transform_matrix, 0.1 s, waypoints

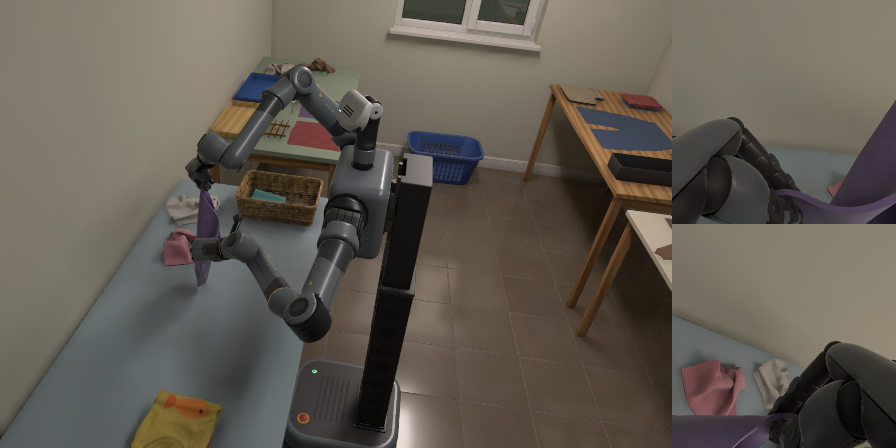R 530 24 1186, -17 -24 -96, 85 -53 -2, 0, tips 17 43 122, 24 53 126, 6 42 122, -13 47 121. L 495 141 1034, 23 -67 -70, -95 -31 -1, 0, tips 17 -37 125, 24 -52 125, 6 -52 126, -13 -47 121. Base. Camera -18 1423 2098, 7 -82 -57, -98 -15 9
right matrix: 0.501 0.848 -0.172 0.530 0.814 -0.529 -0.240 0.024 -0.294 -0.020 -0.955 1.186; gripper: 0.000; thumb: 0.017 0.043 0.122; index: 0.024 0.053 0.126; middle: 0.006 0.042 0.122; ring: -0.013 0.047 0.121
left matrix: 0.215 -0.950 0.228 0.495 -0.670 -0.313 -0.673 0.141 0.711 -0.008 -0.703 1.034; gripper: 0.000; thumb: 0.017 -0.037 0.125; index: 0.024 -0.052 0.125; middle: 0.006 -0.052 0.126; ring: -0.013 -0.047 0.121
base: 0.000 0.000 0.000

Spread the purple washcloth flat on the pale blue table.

right matrix: 0.394 0.907 -0.150 0.532 0.894 -0.416 -0.166 0.034 -0.213 -0.069 -0.975 1.174; thumb: 0.021 0.068 0.109; index: 0.022 0.032 0.116; middle: 0.006 0.039 0.120
left matrix: 0.190 -0.974 0.126 0.502 -0.788 -0.228 -0.572 0.177 0.586 0.010 -0.811 1.051; thumb: 0.022 -0.074 0.108; index: 0.022 -0.033 0.117; middle: 0.006 -0.041 0.120; ring: -0.012 -0.047 0.121
base: 0.000 0.000 0.001
